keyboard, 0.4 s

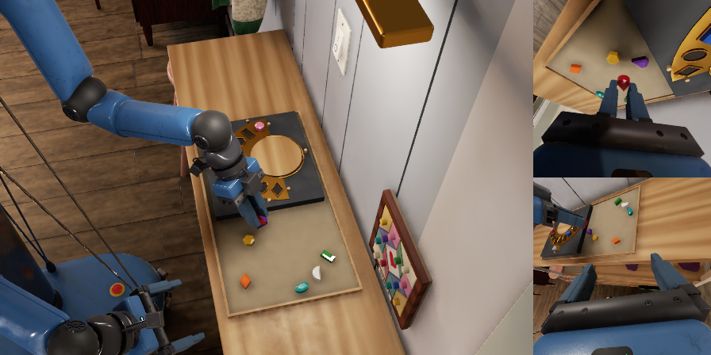R -149 992 446, 64 58 51, 44 28 -85, 94. L -20 1017 671, 36 90 -25, 56 0 83, 19. Base. Camera 1981, 0 80 60, 100 0 0

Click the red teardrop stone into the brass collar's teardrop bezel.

L> a25 r2 w85 q16 x19
